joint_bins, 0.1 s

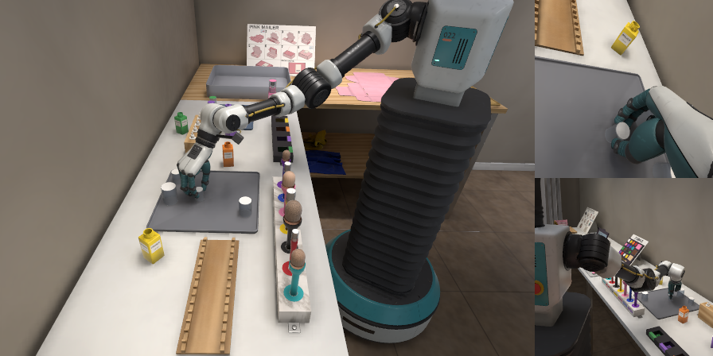R joints 46 30 40 32 -53 -19, 594 -533 37, 0 0 -100, 99 -14 0, 20, tips 14 28 125, 24 62 126, 6 63 126, -10 40 65, -22 39 59. Torso joints 375. Base. Camera 1169 5 620, -72 -39 -57, -49 87 3

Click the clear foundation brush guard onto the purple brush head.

126 129 134 128 124 131 14 128 128 128 128 128 128 128 127 128 128 128 127 128 128 127 128 128 128 128
